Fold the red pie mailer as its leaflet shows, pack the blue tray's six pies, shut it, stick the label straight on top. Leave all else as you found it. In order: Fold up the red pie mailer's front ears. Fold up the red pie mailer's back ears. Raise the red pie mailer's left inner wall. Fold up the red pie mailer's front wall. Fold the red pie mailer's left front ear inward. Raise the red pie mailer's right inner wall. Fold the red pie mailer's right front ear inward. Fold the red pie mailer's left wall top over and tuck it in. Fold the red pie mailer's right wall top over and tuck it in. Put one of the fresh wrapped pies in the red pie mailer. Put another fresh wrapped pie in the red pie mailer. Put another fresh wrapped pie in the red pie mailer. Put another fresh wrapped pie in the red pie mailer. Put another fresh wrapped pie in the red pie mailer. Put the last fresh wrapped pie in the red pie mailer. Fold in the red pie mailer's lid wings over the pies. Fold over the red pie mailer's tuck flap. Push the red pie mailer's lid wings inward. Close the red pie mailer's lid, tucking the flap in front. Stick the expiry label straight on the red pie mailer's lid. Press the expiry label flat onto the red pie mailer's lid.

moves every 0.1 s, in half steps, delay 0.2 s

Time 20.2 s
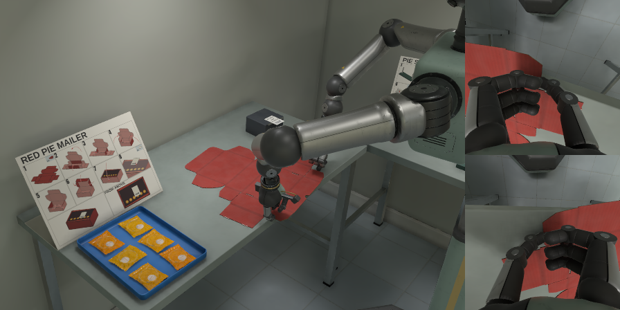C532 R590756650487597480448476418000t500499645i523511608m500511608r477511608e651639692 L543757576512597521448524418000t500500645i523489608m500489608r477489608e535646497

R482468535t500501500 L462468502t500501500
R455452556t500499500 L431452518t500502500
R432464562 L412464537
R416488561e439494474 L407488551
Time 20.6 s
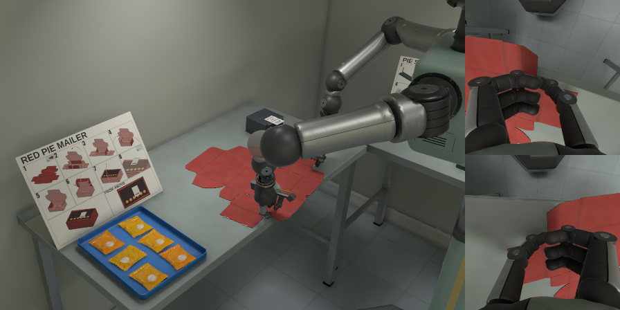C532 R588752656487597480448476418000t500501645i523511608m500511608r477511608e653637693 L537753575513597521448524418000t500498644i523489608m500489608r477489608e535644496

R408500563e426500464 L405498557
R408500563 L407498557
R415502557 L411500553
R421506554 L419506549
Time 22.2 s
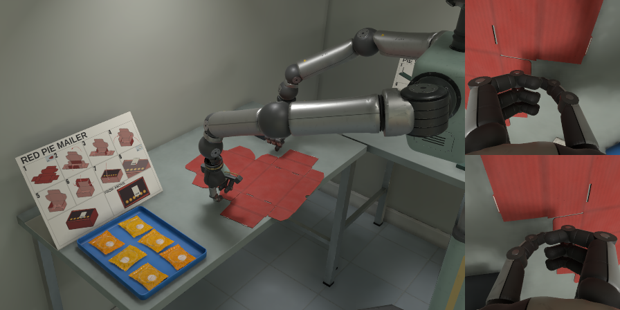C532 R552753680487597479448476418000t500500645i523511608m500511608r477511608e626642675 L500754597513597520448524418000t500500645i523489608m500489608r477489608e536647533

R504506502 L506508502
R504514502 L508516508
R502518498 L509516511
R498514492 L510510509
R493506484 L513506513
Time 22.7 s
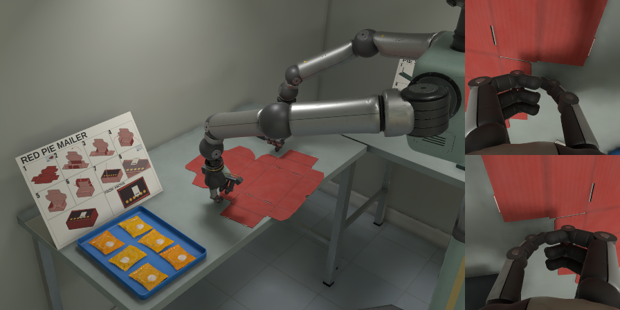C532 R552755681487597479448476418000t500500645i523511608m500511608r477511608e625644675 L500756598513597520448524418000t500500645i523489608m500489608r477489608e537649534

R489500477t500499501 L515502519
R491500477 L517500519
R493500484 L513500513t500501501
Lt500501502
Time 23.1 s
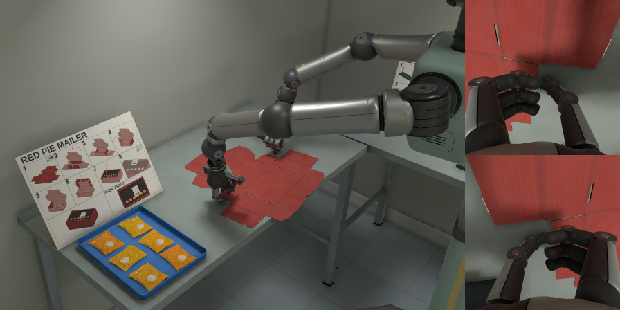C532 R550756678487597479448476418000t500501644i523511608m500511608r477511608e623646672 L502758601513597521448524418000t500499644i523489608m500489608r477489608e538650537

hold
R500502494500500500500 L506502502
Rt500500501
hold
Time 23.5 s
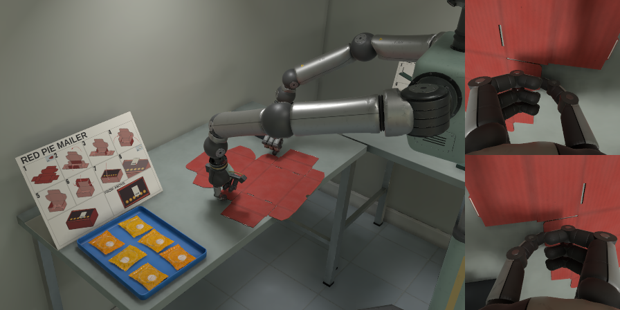C532 R550756676487597480448476418000t500500645i523511608m500511608r477511608e622646672 L503757602513597521448524418000t500500645i523489608m500489608r477489608e539650538

R500496496 L506498502
R500490496 L506492502
R500484494 L506484502
R500476494t500502499 L506476502t500499499e496484502
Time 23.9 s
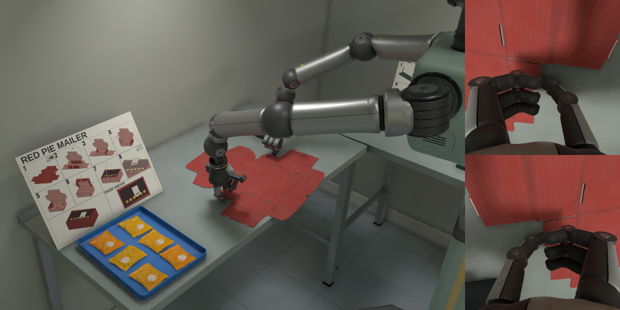C532 R549756676487597480448476418000t500499646i523511608m500511608r477511608e622645672 L503757603513597520448524418000t500501646i523489608m500489608r477489608e539650538

R500468492 L508468504e496478502
R499466488t500503498 L512466509t500497498
R493466484t500504498 L513466513t500496498
R489468479t500505497 L515468519t500495497
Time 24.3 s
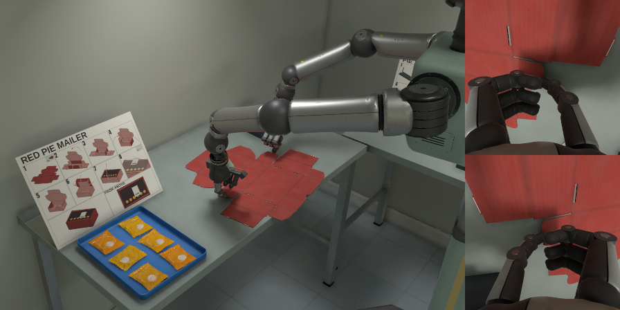C532 R549752675487597480448476418000t500497647i523511608m500511608r477511608e623642674 L504753604513597520448524418000t500503647i523489608m500489608r477489608e537646536

R486472471 L518472527t500494497
R480474465t500507496 L524474533t500493496
R476484459t500508496 L528482540t500492496
R474494456e476498473 L530494544t500492497
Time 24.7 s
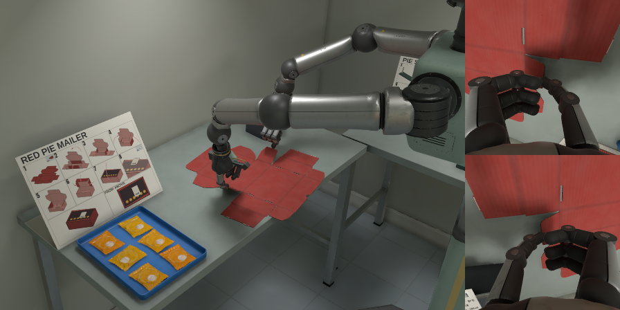C532 R547745672487597480448477418000t500496647i523511608m500511608r477511608e623638674 L506746606512597520448523418000t500504647i523489608m500489608r477489608e536642536

R474506456t500503499 L530506544t500496499
R474512456 L530512542t500499500
R476520459t500498501 L528520540
R480526465t500495503 L524528533t500504503
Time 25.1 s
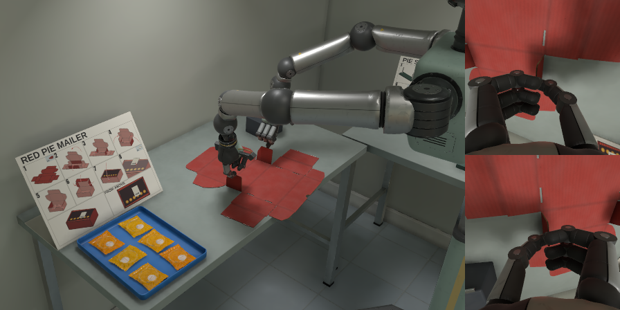C532 R542741664487597480448476418000t500507641i523511608m500511608r477511608e619636670 L511743615513597521448524418000t500492640i523489608m500489608r477489608e538641541

R487534475t500494504 L517534523t500505504
R493538484t500493505 L513538513t500507505
R495534484t500494504 L513534513t500506504
R495530482t500493504 L513530513t500507504
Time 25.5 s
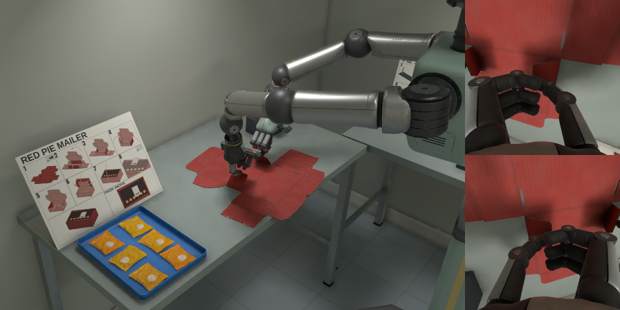C532 R537747656487597479448476418000t500506641i523511608m500511608r477511608e614641663 L516748622513597520448524418000t500493641i523489608m500489608r477489608e541645548

R497520488t500493504 L510520509t500507504
R500500496 L506500502t500506503
R508454504 L500454494t500505502
R516414505 L497414484t500503501
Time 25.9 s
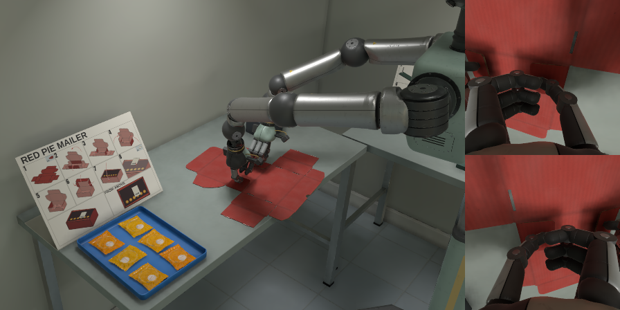C532 R535753653487597479448476418000t500500645i523511608m500511608r477511608e612646658 L518755626513597520448524418000t500499645i523489608m500489608r477489608e545650553

R541414488496500504500t500501499e544434569 L492406457t500500499e461440442
R566446464490500505500t500503498 L492430429t500498498e462450426
R565500450490500505500 L487460407t500497498
R549548445490500505500 L488486397
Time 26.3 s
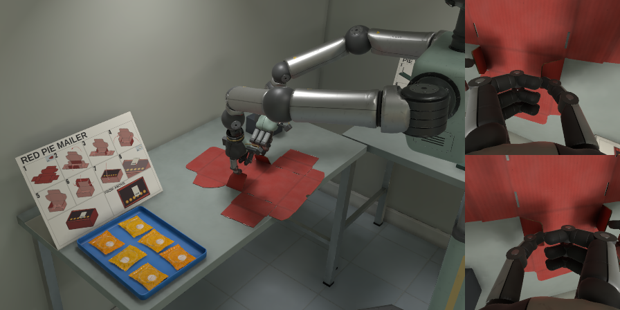C532 R537742654486597480448475418000t500497647i523511608m500511608r477511608e617636668 L517743624513597521448524418000t500503647i523489608m500489608r477489608e539641544

R529566450492500504500 L488508389
R512554467 L492520389
R503528482498500502500 L498522392
R504508494 L498524394
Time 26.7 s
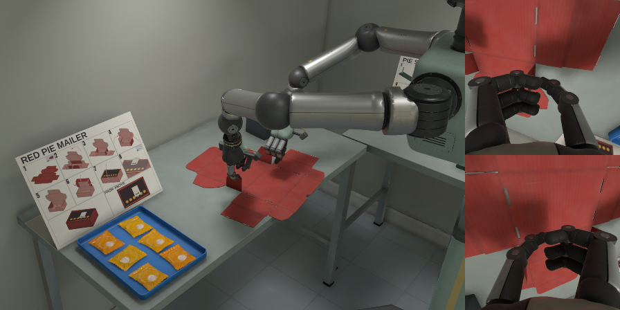C532 R549747643482594472449467420000t500499645i523511608m500511608r477511608e626640677 L513737600512597521448524418000t500501645i523489608m500489608r477489608e533637522

L499538404
L497554412e507516452
L496554438
L496544460
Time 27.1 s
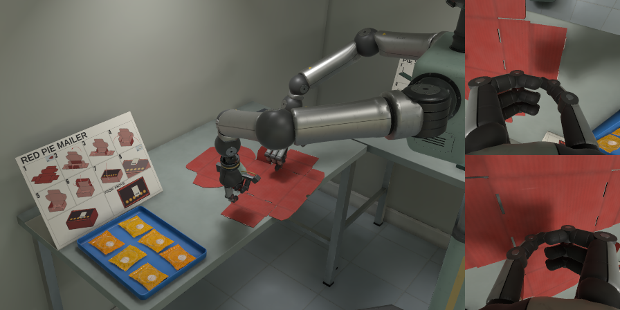C532 R549750640482594471449466421000t500499645i523511608m500511608r477511608e626643676 L512744578513597521448524418000t500500645i523489608m500489608r477489608e533639502

L501526480
L502506494
hold
hold
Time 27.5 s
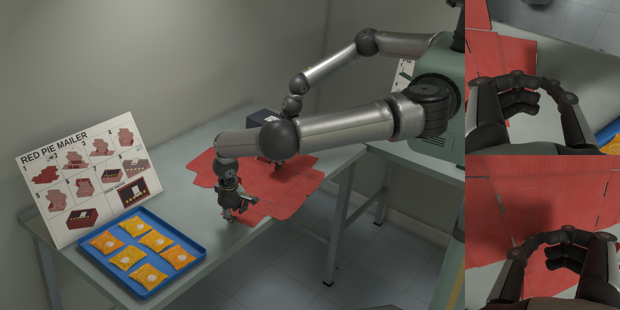C532 R549751641482594471449466421000t500499645i523511608m500511608r477511608e626643676 L511753568513597520448524418000t500500645i523489608m500489608r477489608e535642498

hold
hold
L502498502
L502496502
L502496502
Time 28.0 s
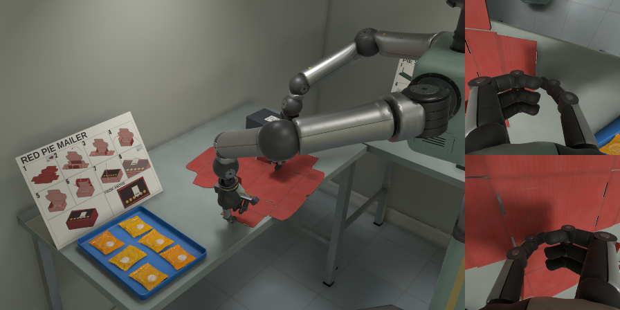C532 R549750641482594471449466421000t500499645i523511608m500511608r477511608e626643676 L511753568513597521448524418000t500500645i523489608m500489608r477489608e535642498

hold
hold
hold
R498514498 L504506506
R494530498 L505512512
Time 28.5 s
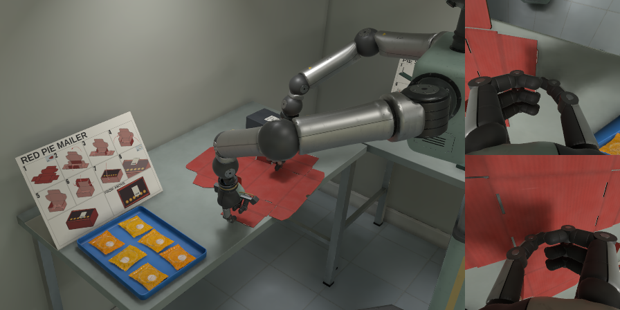C532 R549750641482594471449466421000t500499645i523511608m500511608r477511608e626643676 L511753568513597521448524418000t500500645i523489608m500489608r477489608e535642498

R496538498 L505518512
R500534500 L504518506
R504530500 L508514504
R506530498 L510506509
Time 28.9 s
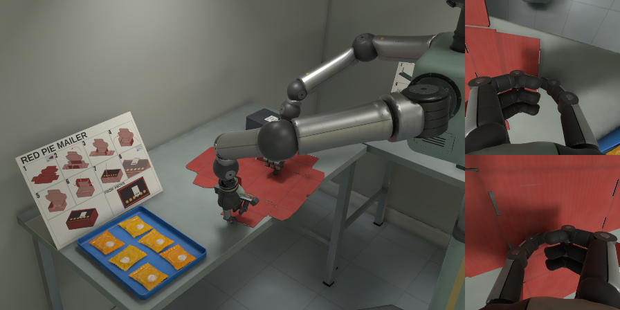C532 R548756640482594471449466421000t500502644i523511608m500511608r477511608e624647673 L511756570513597521448524418000t500500645i523489608m500489608r477489608e534643500

Rt500492505 L507500512
R502522494 L505500512
R502520492500498498500t500489507 L505502512
Rt500487508 Lt500498500
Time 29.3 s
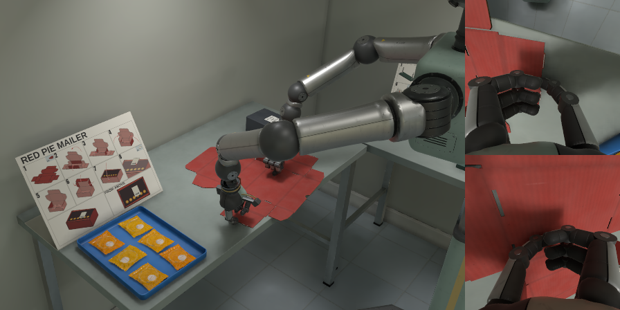C532 R548758641481594471450465421000t500509639i523511608m500511608r477511608e624648673 L513757571513597520448524418000t500501645i523489608m500489608r477489608e534645502

Rt500486509
Rt500485510 Lt500496499
Rt500483510
Rt500482510 L504498508
Rt500481511 L504494508t500495499
Rt500480511 L505486510t500494498
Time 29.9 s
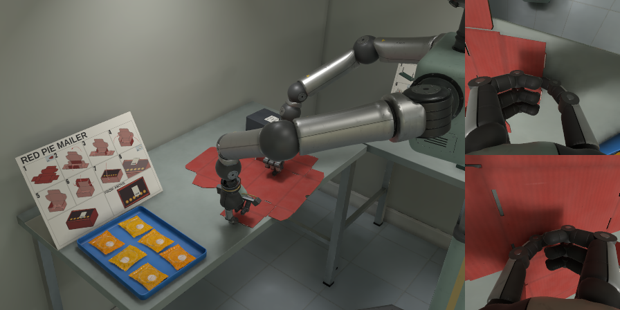C532 R548758641481594471450466420000t500509639i523511608m500511608r477511608e624648672 L513757571512597520448524418000t500502646i523489608m500489608r477489608e534645502

Rt500478512 L505478510
Rt500477512 L507470512t500492496
R504524494 L509466519t500491496
Rt500476511 L515466525t500490495
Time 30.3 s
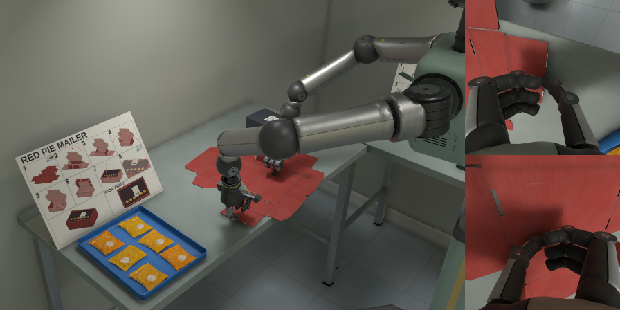C532 R548757641481594471450465421000t500508641i523511608m500511608r477511608e624648673 L513754572512597520448523418000t500505648i523489608m500489608r477489608e534644502

Rt500475511 L518466531t500489495
Rt500474511 L524470539t500488494
Rt500473512 L527476548t500486494
Rt500471512 L533486554t500485493
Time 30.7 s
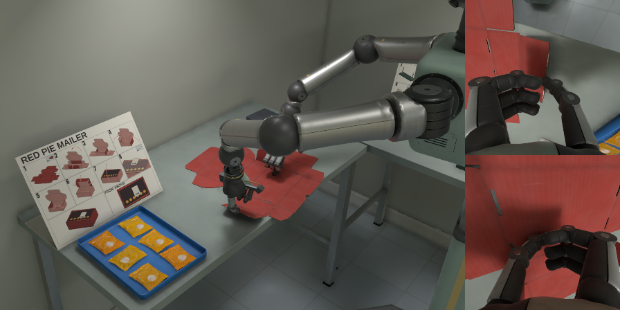C532 R548757641481594471450465420000t500506642i523511608m500511608r477511608e624648673 L515746575512597519448523417001t500507648i523489608m500489608r477489608e534640501

Rt500471511 L535498558e496498534
Rt500471511 L533514556t500484492e498506534
Rt500471510 L522520539t500493496
L511512519t500496498
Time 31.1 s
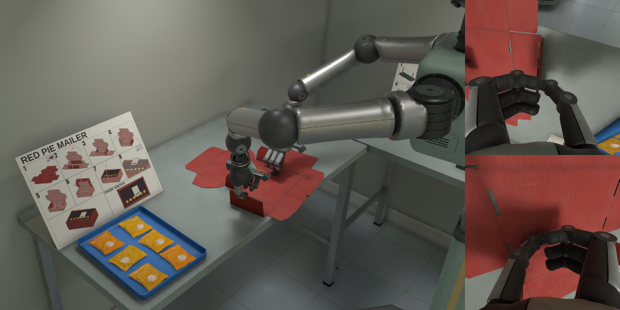C532 R547756640480594471451465421000t500504644i523511608m500511608r477511608e624648672 L520742584512597520448524418000t500492640i523489608m500489608r477489608e533638505

Rt500470511 L502506502t500499501
L491502481t500501502
Rt500469511 L480502465t500505504
L471506454t500508506
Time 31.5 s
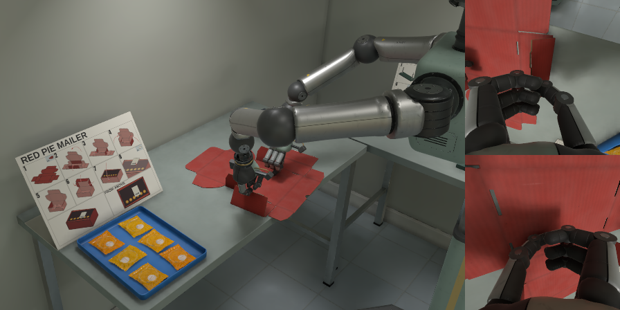C532 R548757640481594470451465421000t500505643i523511608m500511608r477511608e624648673 L522744587513597521448524418000t500485636i523489608m500489608r477489608e533639509

Rt500468511 L469508450t500510507
L469508450t500512508
Rt500468510 L481504455t500513508
Rt500467510 L522488467498498500500t500513506
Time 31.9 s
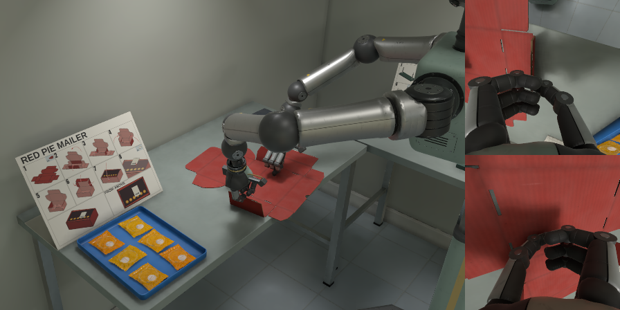C532 R548757640481594471451465421000t500505643i523511608m500511608r477511608e624648673 L517744579513597521448525418000t500486637i523489608m500489608r477489608e533639502

L563476480500494500500t500507503
Rt500467510 L576482494500482500500t500503501
Rt500467510 L572494504500470498500e508504470
Rt500468510 L565504512500466498500e505508484
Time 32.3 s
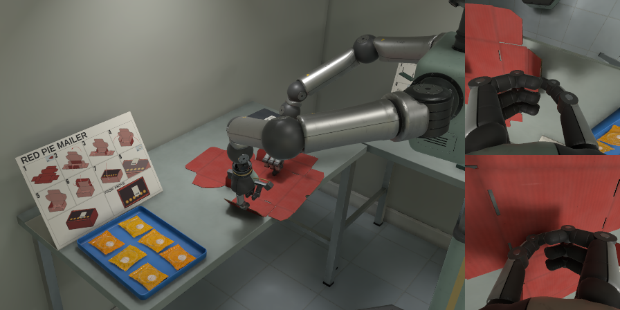C532 R547757640481594470451465421000t500503643i523511608m500511608r477511608e624648673 L521742571512597521450524417000t500500645i523489608m500489608r477489608e535638493

L563506516500464500500e505512488
L563506516500464500500e502512498
L565506516500464500500
L567508516500464498500
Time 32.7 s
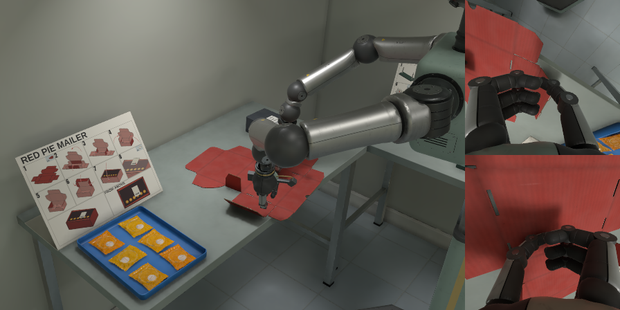C532 R547756640481594471451465420000t500502643i523511608m500511608r477511608e624648672 L537742573506597524474525407000t500500645i523489608m500489608r477489608e537639488

Rt500468511 L565508516500464498500
L563508514500466500500
L563508516500466500500
Rt500467511 L563514524500468500500
